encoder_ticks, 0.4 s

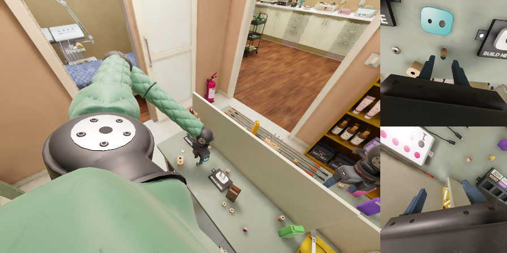R joints 96 34 -117 108 -92 66 -152, 716 -94 1082, -1 0 -100, 71 -71 0, 84. L joints 71 74 -119 124 61 -61 51, 437 421 887, -12 2 -99, -13 -99 0, 40. Torso joints 917. Base. Head 53 46. Camera 113 68 1676, 41 55 -73, 80 -60 -1
3143,2440,716,3274,996,2798,316,84,2861,2894,699,3454,2747,1358,2624,40,917,0,0,2048,2651,2572

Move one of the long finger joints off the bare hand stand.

3143,2439,717,3272,998,2798,314,84,2931,2905,732,3527,2787,1289,2681,40,916,0,0,2048,2650,2571
